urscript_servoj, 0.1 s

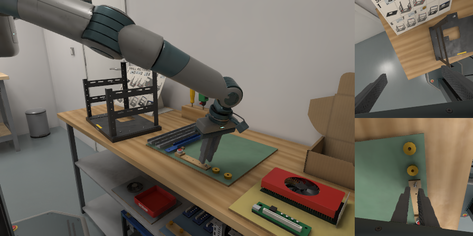R joints 64 48 -94 38 -62 68 -109, 637 -550 844, -1 32 -95, -100 1 1, 18. L joints 108 68 -81 116 -72 110 -128, 472 398 1307, 0 0 -100, 0 -100 0, 128. Torso joints 866. Base. Camera 204 -1102 1219, 48 82 -31, 86 -50 0
servoj([1.1224, 0.8416, -1.6444, 0.6571, -1.0809, 1.1819, -1.9105]) # right
rq_move(219) # right
servoj([1.8849, 1.1904, -1.4145, 2.0273, -1.2557, 1.9138, -2.2403]) # left
rq_move(0) # left
set_torso([0.866])
set_base([0.000, 0.000, 0.0000])

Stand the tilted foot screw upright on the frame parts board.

servoj([1.2112, 0.8935, -1.8156, 0.9133, -1.2518, 1.0151, -1.5589]) # right
servoj([1.8849, 1.1894, -1.4148, 2.0254, -1.2564, 1.9143, -2.2412]) # left
set_base([0.000, 0.000, 0.0002])
